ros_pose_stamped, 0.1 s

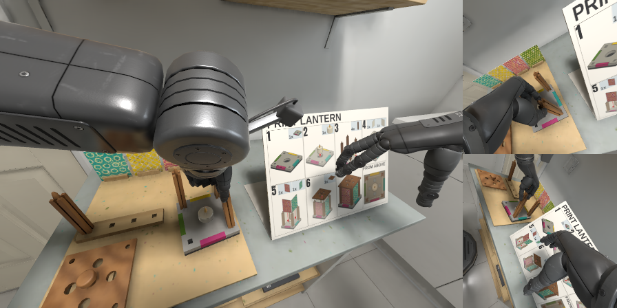R 356 -319 207, 0 0 -100, 71 71 0, 96, tips 15 -12 123, 21 106 124, 4 106 125, -13 107 122, -28 104 102. L 426 -47 147, -7 -18 -98, -97 -22 11, 3, tips 15 -35 124, 16 -61 125, 6 -45 62, -10 -43 56, -22 -42 51. Base. Head -10 21. Camera 214 -19 397, 80 -17 -58, -18 -98 4
right_pose: {position: {x: 0.3556, y: -0.3190, z: 0.2068}, orientation: {x: 0.383, y: 0.924, z: 0.000, w: 0.000}}
right_gripper: {position: 0.0960}
right_thumb: {thumb_x: 0.0150, thumb_y: -0.0121, thumb_z: 0.1231}
right_index: {index_x: 0.0211, index_y: 0.1057, index_z: 0.1242}
right_middle: {middle_x: 0.0040, middle_y: 0.1063, middle_z: 0.1253}
right_ring: {ring_x: -0.0125, ring_y: 0.1067, ring_z: 0.1216}
right_little: {little_x: -0.0281, little_y: 0.1044, little_z: 0.1022}
left_pose: {position: {x: 0.4255, y: -0.0468, z: 0.1473}, orientation: {x: 0.781, y: -0.618, z: 0.027, w: 0.092}}
left_gripper: {position: 0.0034}
left_thumb: {thumb_x: 0.0151, thumb_y: -0.0349, thumb_z: 0.1239}
left_index: {index_x: 0.0156, index_y: -0.0612, index_z: 0.1247}
left_middle: {middle_x: 0.0064, middle_y: -0.0454, middle_z: 0.0625}
left_ring: {ring_x: -0.0104, ring_y: -0.0430, ring_z: 0.0560}
left_little: {little_x: -0.0220, little_y: -0.0417, little_z: 0.0510}
base: {forward: 0.0000, left: 0.0000, turn_left: 0.000}
head: {pan: -0.182, tilt: 0.370}

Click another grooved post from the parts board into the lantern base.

right_pose: {position: {x: 0.3557, y: -0.3189, z: 0.2067}, orientation: {x: 0.383, y: 0.924, z: 0.000, w: 0.000}}
right_thumb: {thumb_x: 0.0149, thumb_y: -0.0120, thumb_z: 0.1231}
left_pose: {position: {x: 0.4163, y: -0.0615, z: 0.1463}, orientation: {x: 0.783, y: -0.621, z: 0.020, w: 0.026}}
left_gripper: {position: 0.0000}
left_thumb: {thumb_x: 0.0197, thumb_y: -0.0669, thumb_z: 0.1089}
left_index: {index_x: 0.0215, index_y: -0.0299, index_z: 0.1090}
left_middle: {middle_x: 0.0064, middle_y: -0.0450, middle_z: 0.0629}
left_ring: {ring_x: -0.0106, ring_y: -0.0433, ring_z: 0.0559}
left_little: {little_x: -0.0216, little_y: -0.0418, little_z: 0.0510}
base: {forward: 0.0001, left: 0.0000, turn_left: 0.000}
